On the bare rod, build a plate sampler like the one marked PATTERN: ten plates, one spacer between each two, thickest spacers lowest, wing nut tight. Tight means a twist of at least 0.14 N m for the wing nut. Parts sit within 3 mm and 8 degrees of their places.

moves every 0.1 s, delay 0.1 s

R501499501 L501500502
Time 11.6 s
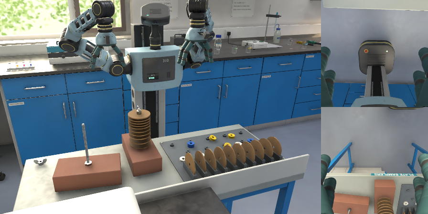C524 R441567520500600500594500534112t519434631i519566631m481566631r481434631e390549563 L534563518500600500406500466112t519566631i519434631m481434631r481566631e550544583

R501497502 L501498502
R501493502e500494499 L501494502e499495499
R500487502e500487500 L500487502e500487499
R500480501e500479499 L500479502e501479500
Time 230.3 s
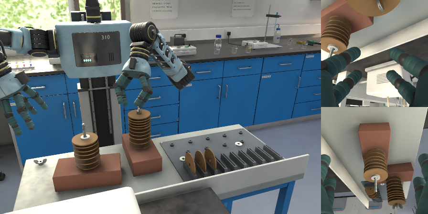C524 R407580413538593505485500599112t519434631i519566631m481566631r481434631e333527465 L479575432486585450597501474036t518526631i519474631m481474631r481525631e518577508

L575519511500477499500
L572528510500478499500
L570534510500479499500
L568539509500480499500e516514538
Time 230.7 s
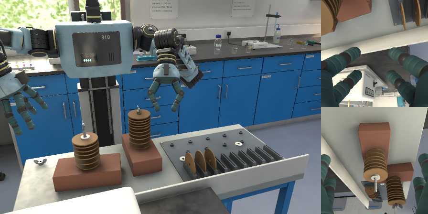C524 R407579413538593505485500599112t519434631i519566631m481566631r481434631e333527465 L508584436501585448600501503036t518526631i519474631m481474631r481525631e531581524

L566542509499480499500
L560545507499482499500
L554549505500484499500
L541548500500488499500
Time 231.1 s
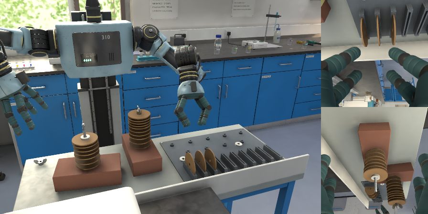C524 R408579413537593505485500599112t519434631i519566631m481566631r481434631e333527465 L530600439513585449597500525036t518526631i519474631m481474631r481525631e534585536

L526543496500492499500
L512531494
L503517496
hold
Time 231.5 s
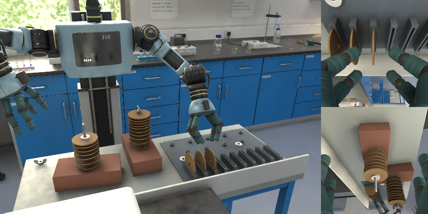C524 R408579413537593505485500599112t519434631i519566631m481566631r481434631e333527465 L537611437517585450595500532036t518526631i519474631m481474631r481525631e534587538

hold
hold
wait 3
L499499500
hold
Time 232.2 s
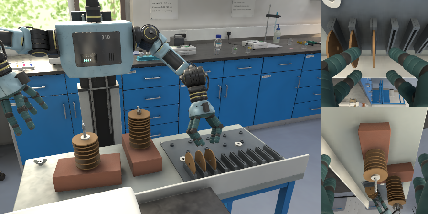C524 R408579413537593505485500599112t519434631i519566631m481566631r481434631e333527465 L537612437517585450595499532036t518526631i519474631m481474631r481525631e533587538

hold
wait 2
Le504495501
Le509489501
L500500501t500495500i500505500m500505500r500495500e511487502
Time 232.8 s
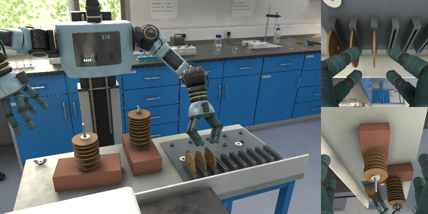C524 R408579413537593505485500599112t519434631i519566631m481566631r481434631e333527465 L537612437517585450595499532036t518526631i519474631m481474631r481525631e535586538

L500501500e507491500
L500504499r500495500
L501507497t500496500i500504500m500504500r500495500
L501510496t500496500i500504500m500504500r500495500
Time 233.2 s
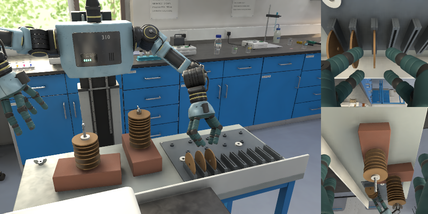C524 R408579413537593505485500599112t519434631i519566631m481566631r481434631e333527465 L537613437517585450595499532027t518522631i519478631m481478631r481521631e536584538

L502512494t500496500i500504500m500504500r500495500
L502512494t500496500i500504500m500504500r500495500
L502511494t500496500i500504500m500504500r500495500
L502509496t500496500i500504500m500504500r500495500
